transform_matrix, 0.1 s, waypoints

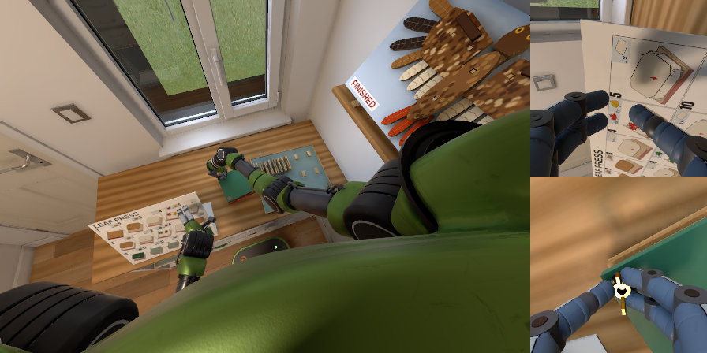R 580 79 873, 1 8 -100, -31 -95 -8, 5, tips 0 -12 145, 12 10 146, -12 11 146. L 365 229 1050, 87 33 -37, -39 0 -92, 18, tips 0 18 146, 12 -17 146, -12 -17 147. Base. Head -20 64. Camera 89 -19 1771, 40 -15 -90, -34 -94 0
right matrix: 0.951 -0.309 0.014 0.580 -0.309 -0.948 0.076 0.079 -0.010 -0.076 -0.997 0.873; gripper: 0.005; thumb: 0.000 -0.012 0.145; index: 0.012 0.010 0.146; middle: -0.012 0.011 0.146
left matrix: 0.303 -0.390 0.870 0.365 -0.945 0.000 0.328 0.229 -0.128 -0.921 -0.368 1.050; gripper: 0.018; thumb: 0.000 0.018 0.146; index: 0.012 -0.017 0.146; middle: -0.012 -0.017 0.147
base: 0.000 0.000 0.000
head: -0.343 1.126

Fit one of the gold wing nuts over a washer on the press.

right matrix: 0.954 -0.298 0.023 0.580 -0.299 -0.951 0.071 0.079 0.001 -0.075 -0.997 0.870; gripper: 0.000; thumb: 0.000 -0.003 0.141; index: 0.012 0.002 0.143; middle: -0.012 0.002 0.143
left matrix: 0.303 -0.393 0.868 0.366 -0.945 -0.005 0.328 0.229 -0.125 -0.920 -0.373 1.050; gripper: 0.017; thumb: 0.000 0.017 0.145
head: -0.342 1.125
